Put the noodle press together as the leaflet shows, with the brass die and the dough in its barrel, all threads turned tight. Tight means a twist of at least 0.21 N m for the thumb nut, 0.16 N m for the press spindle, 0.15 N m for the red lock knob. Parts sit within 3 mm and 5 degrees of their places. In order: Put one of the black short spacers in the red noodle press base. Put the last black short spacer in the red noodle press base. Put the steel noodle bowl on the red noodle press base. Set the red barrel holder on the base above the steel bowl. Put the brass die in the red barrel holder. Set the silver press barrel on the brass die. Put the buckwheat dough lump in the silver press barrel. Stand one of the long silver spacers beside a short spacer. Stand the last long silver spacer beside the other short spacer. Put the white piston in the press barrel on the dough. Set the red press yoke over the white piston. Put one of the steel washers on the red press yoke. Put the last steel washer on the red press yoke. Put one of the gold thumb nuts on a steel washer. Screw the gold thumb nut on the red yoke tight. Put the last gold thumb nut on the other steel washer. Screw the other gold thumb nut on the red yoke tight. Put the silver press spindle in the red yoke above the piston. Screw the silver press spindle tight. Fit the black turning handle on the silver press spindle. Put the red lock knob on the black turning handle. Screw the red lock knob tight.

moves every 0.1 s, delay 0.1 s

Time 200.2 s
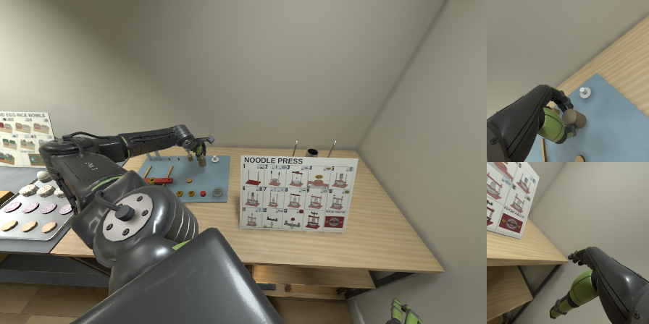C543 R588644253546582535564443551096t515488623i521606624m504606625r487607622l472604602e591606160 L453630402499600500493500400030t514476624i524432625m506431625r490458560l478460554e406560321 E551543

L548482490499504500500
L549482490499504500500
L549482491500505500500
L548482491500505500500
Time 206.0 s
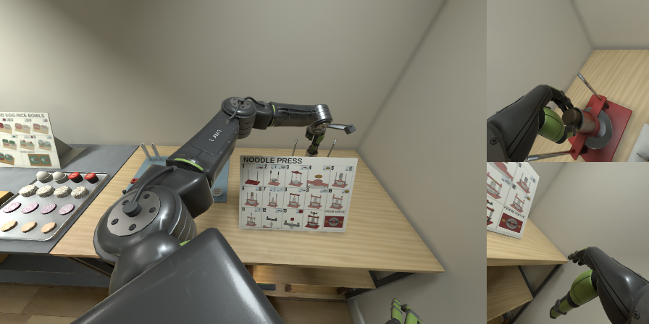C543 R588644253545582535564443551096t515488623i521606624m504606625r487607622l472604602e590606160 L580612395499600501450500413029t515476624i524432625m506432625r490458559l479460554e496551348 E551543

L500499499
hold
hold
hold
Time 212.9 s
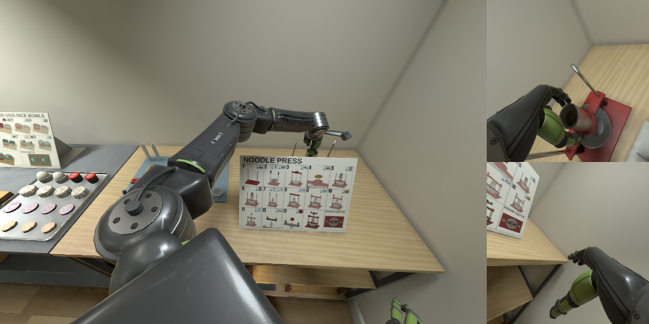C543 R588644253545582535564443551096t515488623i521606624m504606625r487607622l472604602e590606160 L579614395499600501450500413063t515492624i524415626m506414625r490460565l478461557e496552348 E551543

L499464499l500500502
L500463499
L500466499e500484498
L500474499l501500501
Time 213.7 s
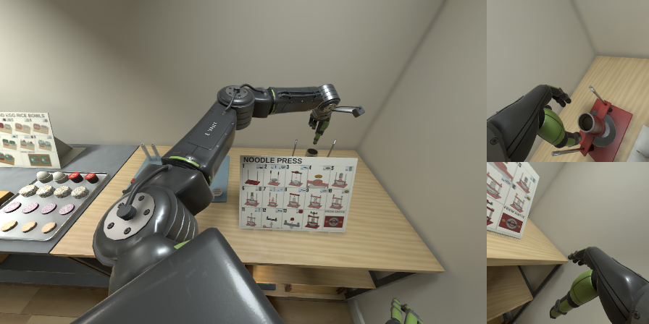C543 R588644253545582535564443551096t515488623i521606624m504606625r487607622l472604602e590606160 L579596395499600500450500413063t515492624i524415626m506414625r490460566l479461559e495544348 E551543

hold
B497503500
B489510500
B477520500
B467529500
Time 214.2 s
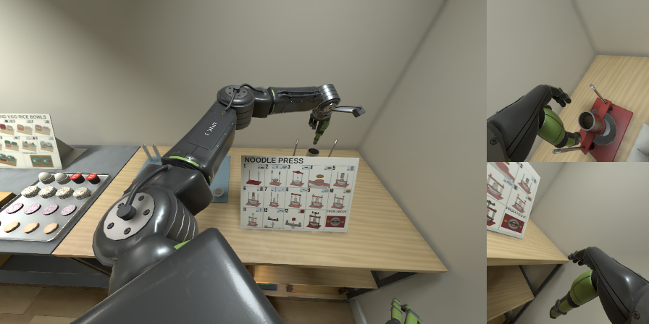C543 R586645253545582535565443551096t515488623i521606624m504606625r487607622l472604602e587606160 L578596394498600501450500413063t515492624i524415626m506414625r490460566l479461559e491543348 E551543

B461535500
B460536500
B463533500
B470527500
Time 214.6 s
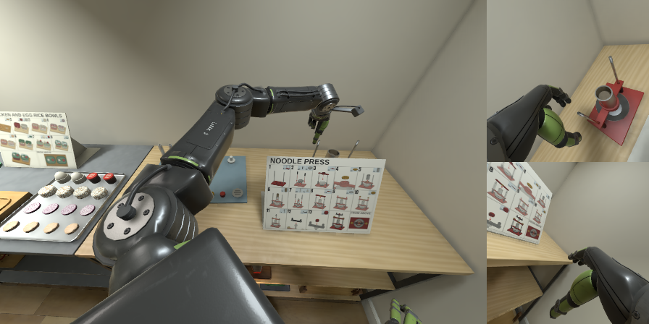C543 R589644253546582535564443551096t515488623i521606624m504606625r487607622l472604602e594606160 L580595395500600500450500413063t515492624i524415626m506414625r490460566l479461559e499544348 E551543

B480518500
B492508500
hold
hold
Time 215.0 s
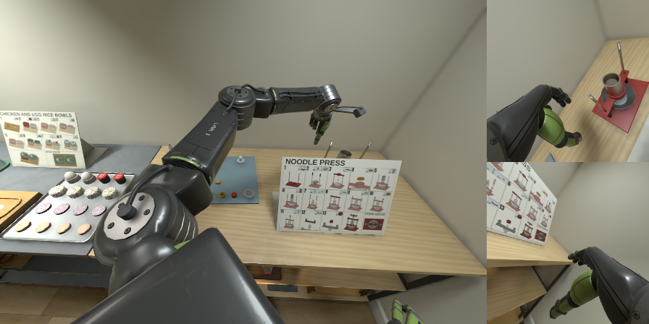C543 R589644253546582535564443551096t515488623i521606624m504606625r487607622l472604602e591605160 L581596394499600501450500413063t515492624i524415626m506414625r490460566l479461559e497544348 E551543

hold
hold
hold
hold
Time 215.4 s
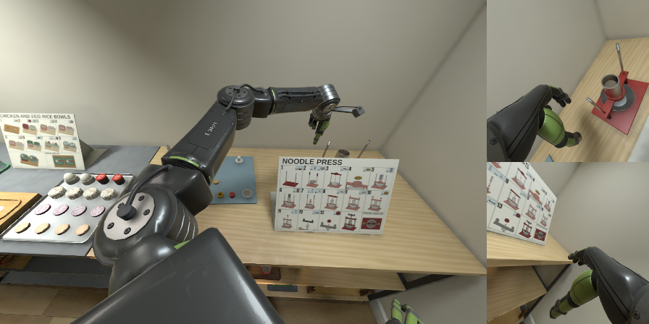C543 R588644253545582535564443551096t515488623i521606624m504606625r487607622l472604602e590606160 L579596395499600501450500413063t515492624i524415626m506414625r490460566l479461559e495544348 E551543

hold
hold
hold
L488497501500498500500t500494500i500506500m500506500
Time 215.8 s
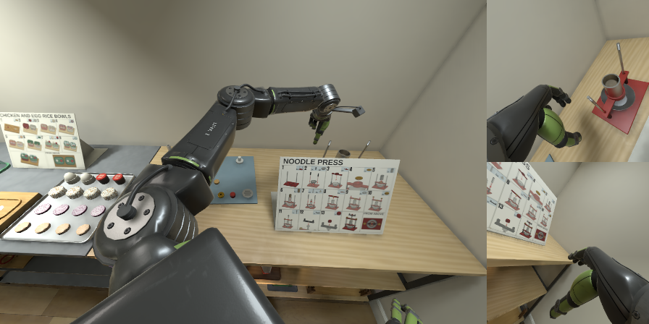C543 R588644253545582535564443551096t515488623i521606624m504606625r487607622l472604602e590606160 L579596395499600500450500413063t515492624i524415626m506414625r490460566l479461559e495544348 E551543

L474495503500496500500t500488500i500512500m500512500
L460498505500494500500t500489500i500512500m500512500
L451503507500492500500t500491500i500505500m500505500
L447506508500491500500t500497500i500504500m500504500
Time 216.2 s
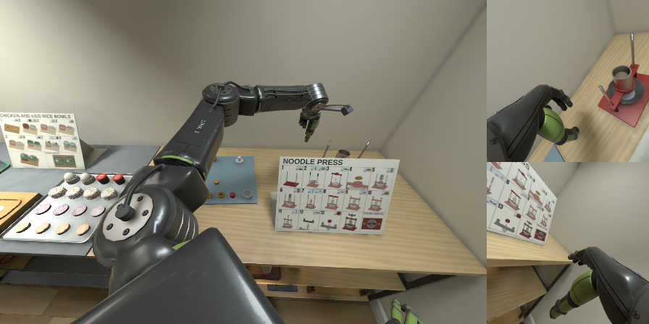C543 R588644253545582535564443551096t515488623i521606624m504606625r487607622l472604602e590606160 L564596397499600501458500409039t515480625i524427626m506426625r490460566l479461559e481543352 E551543

L447507508500491500500t500497500e457501503
L448506508500492500500t500495499i499505499m500504499r500500499
L448506507499492500500t500499500i500501500m500501500r499500500
L447506507499491501500r500500501
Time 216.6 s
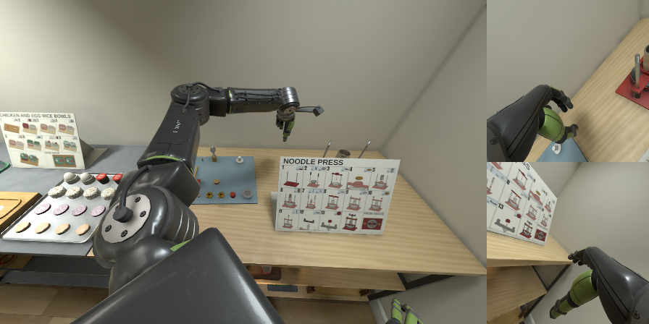C543 R588644253545582535564443551096t515488623i521606624m504606625r487607622l472604602e590606160 L539600402500600500472500404032t515477624i524430625m506429625r490460566l479461559e462545352 E551543

L447506507500491501500t500501500r500500501
L447506507500491500500
L447506507500491500500
L447505508500491501500
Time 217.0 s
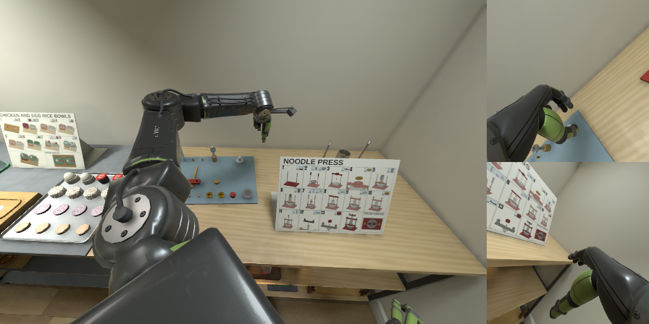C543 R588644253545582535564443551096t515488623i521606624m504606625r487607622l472604602e590606160 L518603405500600500484500401032t515477624i524430626m506429625r490460566l479461559e444549349 E551543

L448506508500491501500
L448506507500491500500
L447506507500491500500
L447505507500491500500
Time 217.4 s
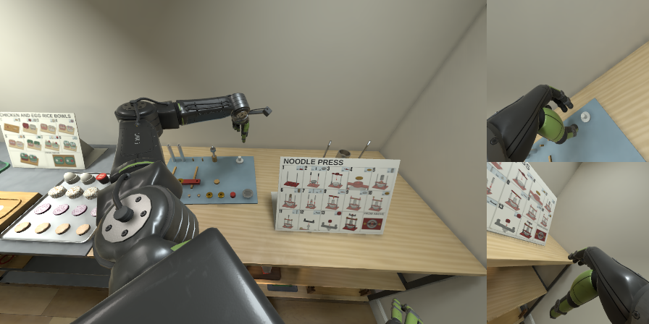C543 R588644253545582535564443551096t515488623i521606624m504606625r487607622l472604602e590606160 L495606409499600500497500400032t515477624i524430626m506429625r490460566l479461559e430552343 E551543

L447505507500492500500
L448506508500492500500
L447506508500491501500
L447506508500491501500
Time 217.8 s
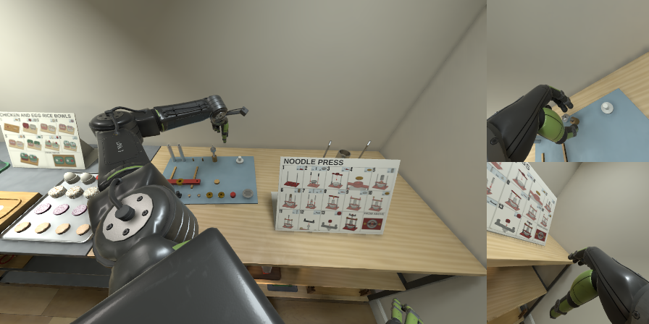C543 R588644253545582535564443551096t515488623i521606624m504606625r487607622l472604602e591606160 L469610413499600500512500401032t515477624i524430626m506429625r490460566l479461559e420555335 E551543

Re500500499 L448505507500491500500e483509484
L447506507500491500500
L448506507501491500500
L448506507501491501500
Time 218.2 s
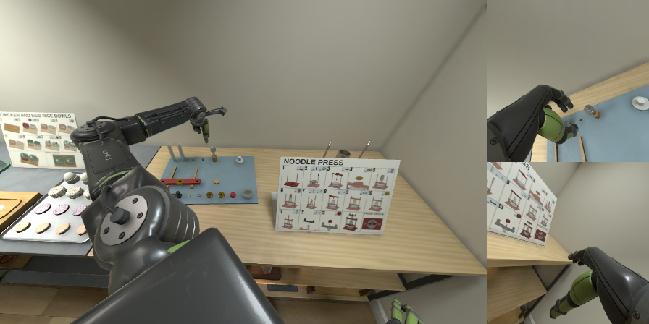C543 R588644253546582535564443551096t515488623i521606624m504606625r487607622l472604602e591606160 L449613417500600499524500403032t515477624i524430626m506429625r490460566l479461559e413558329 E551543

L448505508500491501500
L448505508500491500500
L447506508501491500500
L447506508501491500500e498504497
